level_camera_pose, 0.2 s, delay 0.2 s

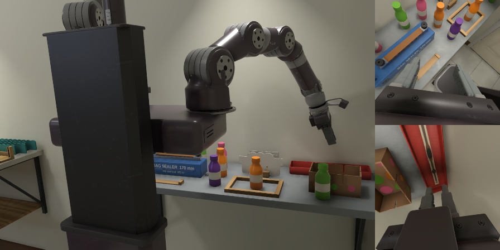R 533 327 1184, 39 92 6, 38 -21 90, 20. L -141 251 1174, 60 79 13, 21 1 -98, 70. Base. Camera 472, -1 20 98, 100 6 0
R633582546539592506538479590020 L465563543560579513521501402070 B500500500

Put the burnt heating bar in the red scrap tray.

R620570530548587488538491592060
